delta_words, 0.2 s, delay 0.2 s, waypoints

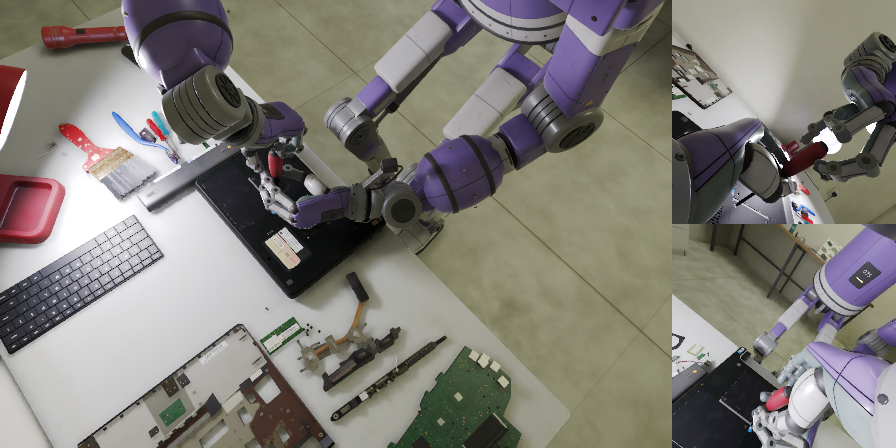R -52 626 436, 0 100 -5, 71 3 70, 40, tips 15 19 124, 24 75 126, 6 74 125, -10 40 66. L -57 681 434, -80 2 60, 60 5 80, 9, tips 16 -31 124, 21 -55 125, 4 -54 125, -9 -34 99. Base. Camera 788, 7 89 45, 100 -8 0

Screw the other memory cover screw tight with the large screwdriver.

R tipaway 1 ccw 51 tipleft 3t500500500i500501500m500500500r500500500 L right 0 tipaway 0 open 1t500501501i500500500m500501499r500501499 B500500500
